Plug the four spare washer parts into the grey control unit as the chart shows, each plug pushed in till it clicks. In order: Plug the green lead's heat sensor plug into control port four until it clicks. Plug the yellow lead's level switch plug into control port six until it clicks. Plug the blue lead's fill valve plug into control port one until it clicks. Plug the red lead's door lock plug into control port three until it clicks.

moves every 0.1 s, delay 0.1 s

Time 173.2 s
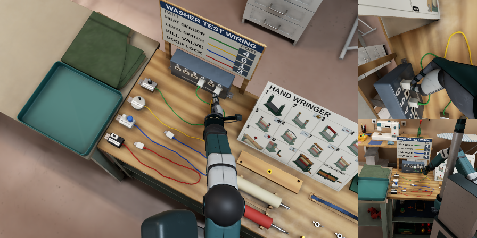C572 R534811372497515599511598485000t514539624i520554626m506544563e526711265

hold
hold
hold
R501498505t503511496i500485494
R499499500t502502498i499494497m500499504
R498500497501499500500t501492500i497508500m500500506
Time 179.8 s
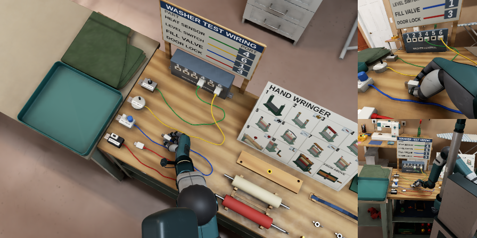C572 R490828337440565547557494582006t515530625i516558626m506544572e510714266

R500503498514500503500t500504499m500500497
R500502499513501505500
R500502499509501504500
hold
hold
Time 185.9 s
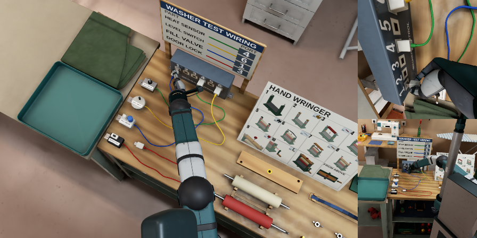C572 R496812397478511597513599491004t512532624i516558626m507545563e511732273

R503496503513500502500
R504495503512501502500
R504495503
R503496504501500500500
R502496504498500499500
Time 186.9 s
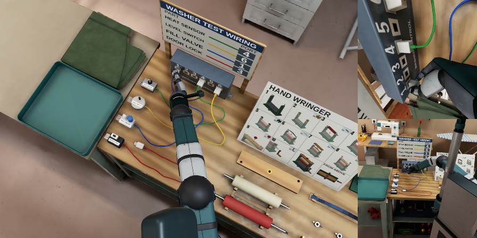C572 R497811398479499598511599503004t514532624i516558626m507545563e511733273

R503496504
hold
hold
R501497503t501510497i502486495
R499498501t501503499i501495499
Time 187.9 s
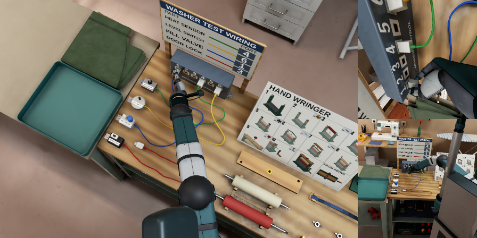C572 R496811396478503597512599499011t514528624i516563626m507545563e511731273

R494498486491499498500i499503499m500500501
R496500492494499499500i499502499m500499504
Rt501501500i500501499m500499505
Rm500497505
Rt501505500i500495500m500500509
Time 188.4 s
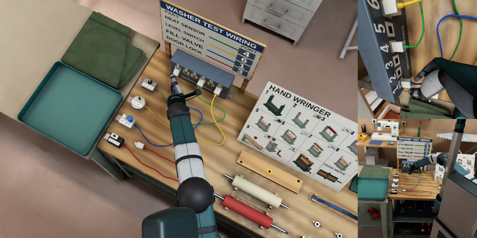C572 R494811392477514596514598489012t514528624i515566625m507544567e510726271

R500499499i500496500
Ri500496500
Rt500504500i500495500
Rt500504500i501496500
Ri501495500
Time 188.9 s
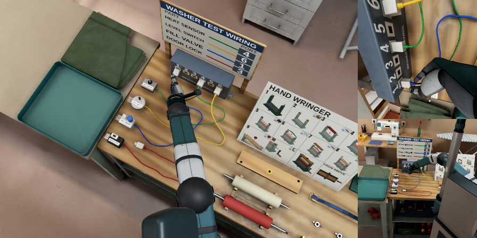C572 R494811392477514596514598489003t515534624i515560625m507544575e510726271

Rt500504500i501495500
Rt500504500i500497500
Rt500504500i500501500
Rt500501500i500499500
Rt500504498i501493498m500500499
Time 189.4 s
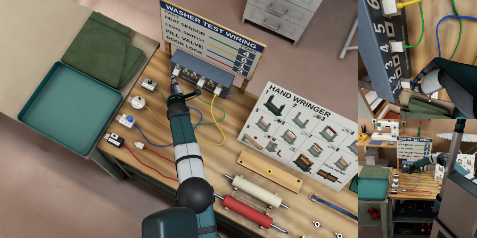C572 R494811392477514596514598489000t515539625i516558626m507544575e510726271

Rt501509497i502487496m500500497
Rt501513495i502484494
R500500501m500500497
R501500502t501512496m500500497
R501499504m500500497
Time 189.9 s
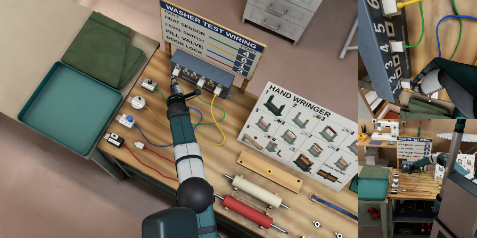C572 R494811392477514596514598489000t515539624i516556625m507544571e510727271

R501498506m500500497
R502498507m500500497
R504497508500501500500
R505496508m500500497
R506496508
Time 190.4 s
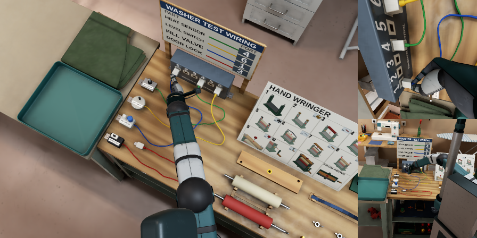C572 R494811393477515596514598488000t512540624i516556626m507544567e510728272

R505497509m500500497
R504498510
R503499508
R504497506m500501498
hold
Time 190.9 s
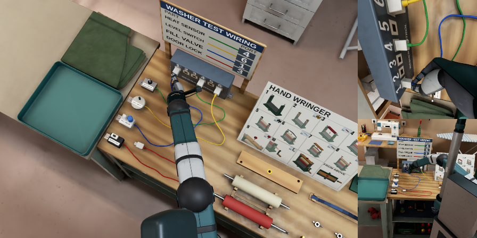C572 R495811394477515596514598488000t512540624i516556626m507545564e510729272

hold
R501498502
R499499497t504506498i502491497m500500502
R498500495501500500500t503496500i500502499m500498506
R498500493500499499500t502489501i499509500m500497508
R500499492498494494500t501488500i499511500m499499508
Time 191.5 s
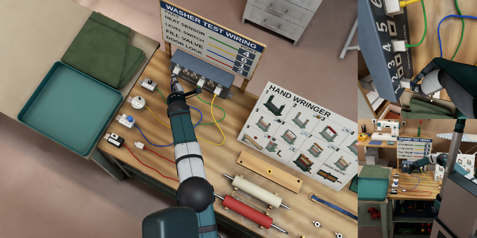C572 R495811393477515596514598488000t515537624i516556625m507544566e510727271

R503499492495489488500
R506498492493484483500t500496500m499501504
R507496491492480480500i500501500m500500502
R507494489491477480500
R507494488491476480500m500500501
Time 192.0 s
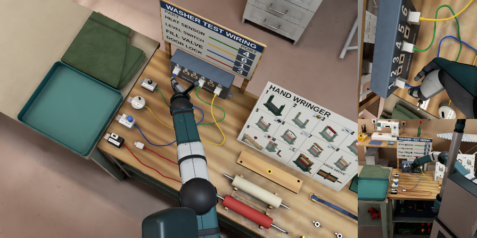C572 R496811388458534584543589486013t515527624i516567625m506544574e511723270

R506491488494474481500
R504489488497473482500
R500486489501472483500
R496482489503471483500
R493480488504471483500
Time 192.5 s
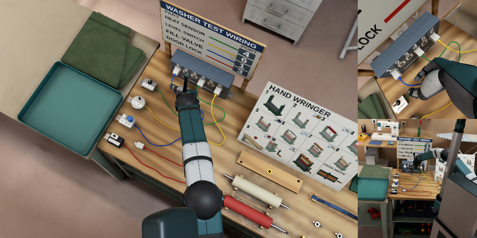C572 R497806380439556555573568511013t515527624i516567625m506544574e514717268

R490482484505470483500
R485489474506470483500
R482497463506470483500
R480503453506473485500
R479509446505476487500
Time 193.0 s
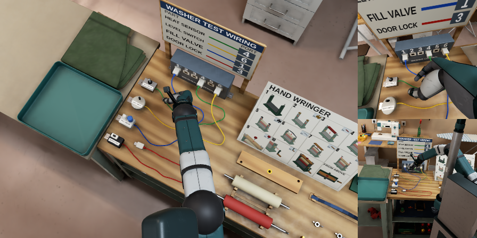C572 R489801362438574525569538561013t515527624i516567625m506544574e512701258

R479513443504480490500
R480515443504483492500
R481517444503486494500
R481518446502488495500
R484516457502491497500
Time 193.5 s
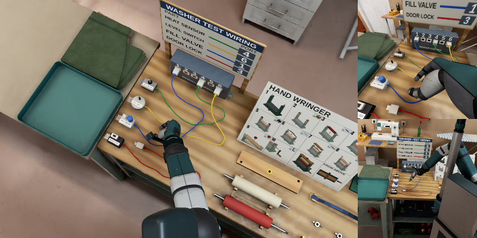C572 R480808335443581513553524581013t515527624i516567625m506544574e509692250

R489511470501494498500
R493506485500497499500
R496502495
hold
hold
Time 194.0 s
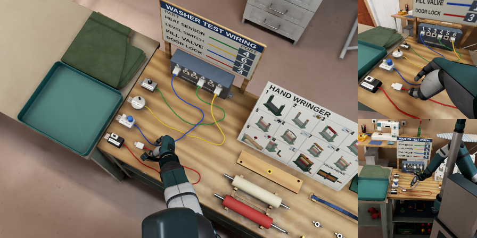C572 R476813324444582510547521586013t515527624i516567625m506544574e507690247

hold
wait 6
R490506507499498499500t500503499i500498499
R481512514498495498500t500504499i500496499m500500497
R477516517498494497500t500502500i500498500m500500499
R478515515498495498500t500503500i500498500m500500498
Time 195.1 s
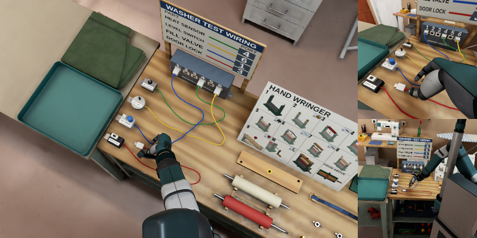C572 R471816327446584506543522587009t515530624i516564625m506544573e503695251

R482516511m500500498
R487517506500499500500t500499500i500501500m500500502
R493515503i499501500m500500502
R497512501
R499509500
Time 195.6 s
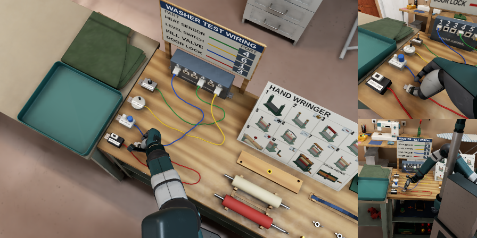C572 R464824332446584502540524589009t515530624i516565625m506543573e499702256

R500507500500500500500
R499504499
R499502496
R498502495
R498502495500499500500t499499501
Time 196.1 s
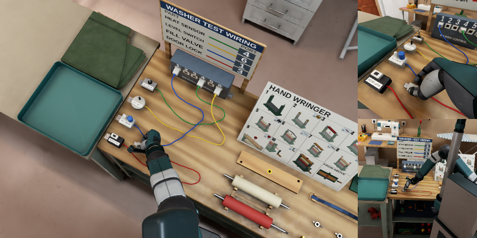C572 R463827331446584502540524589009t516530624i515565625m506543574e499704257

R498502495
R498502495i500497501
R498502495501500501500t499500500
R499502495504501503500i500495500
R500502495510502506500i501493500
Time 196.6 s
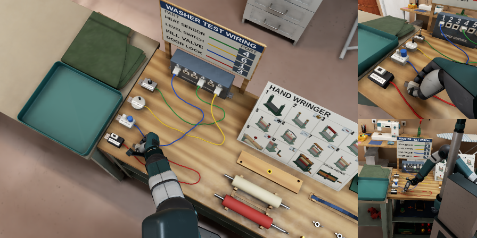C572 R462827329446584502539523589011t516527625i515563626m506543574e498704256

R500503494514502508500i501493500
R500502494513502507500i501494500
R500502495511501506500i501494500
R500502496510501505500t501506499i501495498m500500499
R500502497510501505500m500500497
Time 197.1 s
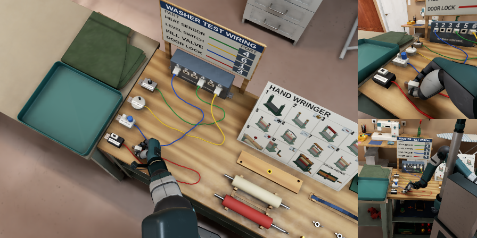C572 R462828327437575520540509591008t515527625i516556626m506544574e497706258

R500502498511500504500t501509498i501495498
R500501498513499503500t500508499m500500497
R500502498514498503500m500500497
R500502498514499503500
R500502498514500506500
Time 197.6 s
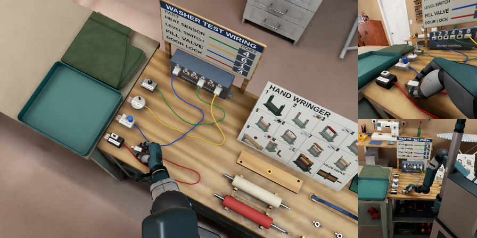C572 R461828326432565535539491592006t515529625i517556626m506544570e495714262

R501503498513502509500
R501503499508501507500
R500502500
R500501500500500501500
hold
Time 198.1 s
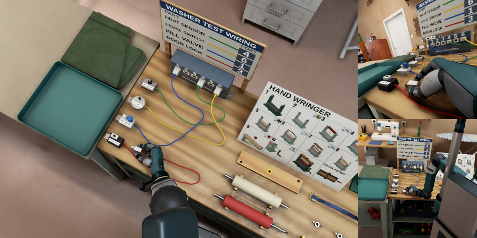C572 R462829326427551546541479589006t516530625i517557626m506544569e494723266

R500501501t501507498i501491497
Rt501512497i502487496m500500499
R501499502499501501500t501516495i502483494m500500497
R505492507494504505500
R511483514487507509500t501517495i502483494m500500497
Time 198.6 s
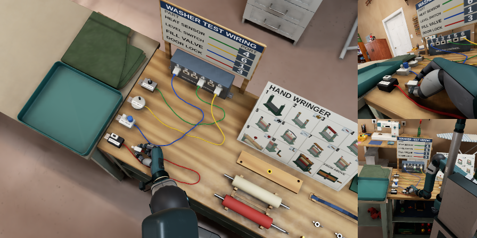C572 R462828326426550545543482589005t516530625i516556626m506544567e495721265

R518476521482512515500t502517495m500500497
R523475526480516520500
R527479530480519522500
R529483531482521523500i503483493m500501499
R531486532484522524500
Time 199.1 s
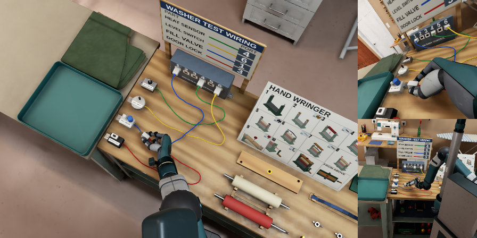C572 R471818338424542549561523576005t515530625i516555626m506544564e502708261

R532488532486523524500
R532490532487523524500
R531491532488524524500
R531492533490524524500
R530494533491524524500
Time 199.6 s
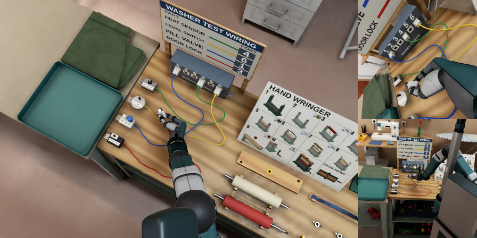C572 R487811356434524572564568536005t515530625i516555626m506545563e509705261

R530497533493525525500
R528499534495525525500
R526503534496524525500
R523506533497523524500
R519507526498519519500
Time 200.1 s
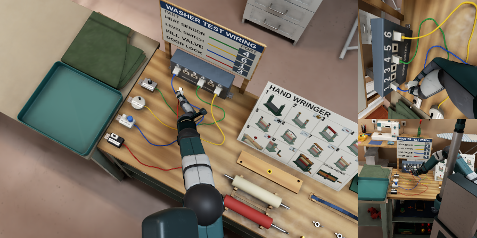C572 R504810377469508595529596501005t515530625i516555626m506545563e514715267

R513506518499513514500
R506503509499507507500
hold
R501500500
hold
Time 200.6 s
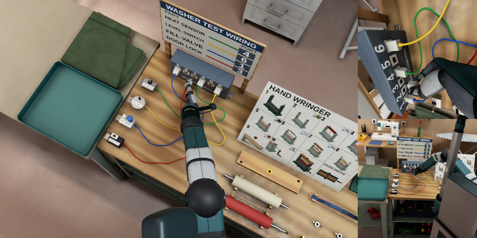C572 R509811384484506598512599496005t515530625i516555626m506545563e515719269

hold
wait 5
R504503504502501500500
R507505508503501500500
R506504507
R504501504501501500500
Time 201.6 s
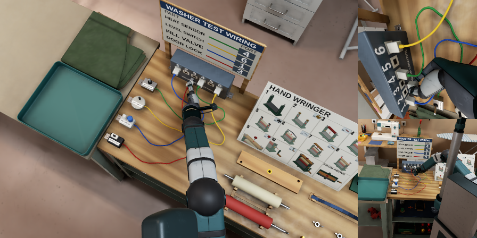C572 R511813385484504599512599498005t515530625i516555626m506545563e516721270

R502499503
R502499503
R502499503
R502498502
R502497501
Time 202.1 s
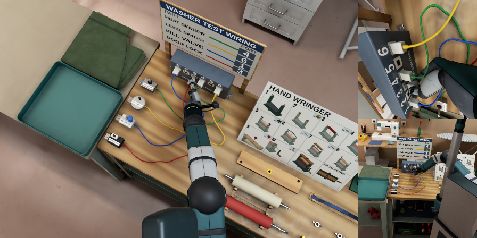C572 R512813387485503599512599499005t515530625i516555626m506545563e517723271

R501496502t504517495i503484494
R501496503501500500500
R501496503502500500500
R502498503503500500500
R502499504
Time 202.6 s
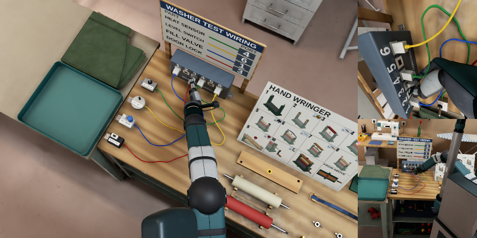C572 R512812388485502599512599500005t516530625i516556626m506545563e517723271

R501498505500501500500
R500496504497500500500
R501496504499500500500
R502496504502501500500
R503497504
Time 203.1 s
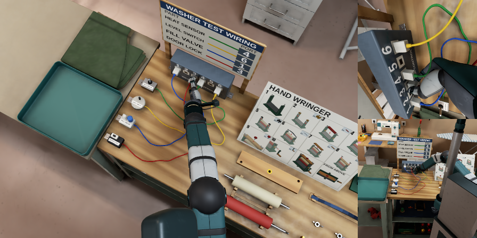C572 R512812389485503599512599498005t516530625i516556626m506545563e517723271

R502498504500500500500
hold
hold
R500497503t502513497i502487496
R499496502t501504499i501496499
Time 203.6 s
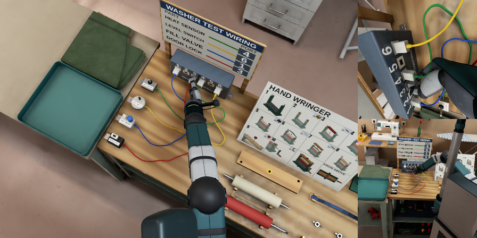C572 R513812389486503599512599498005t516530625i516556626m506545563e517723271

Rt500499500i500501500
R500497501500500500500t500496500i500502499
R498498495497499500500t500494500i499503499
R495498489494499499500t500494500i499508498m500500502
R493498487493499499500t500499500i499508498m500499507
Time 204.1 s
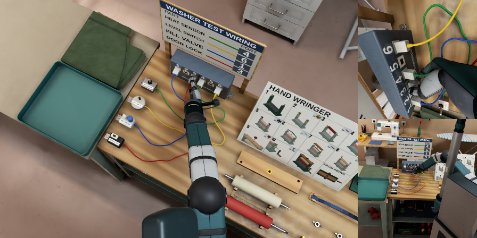C572 R512811387485506599512599496011t516527625i516560626m506545563e516721270

R493499488493499499500t499503499i499505499m500499505
R496500493i499501500m500497505
Rt499503500i500498501m500499504
Rm500499504
Rt500504500i500495500m500502504
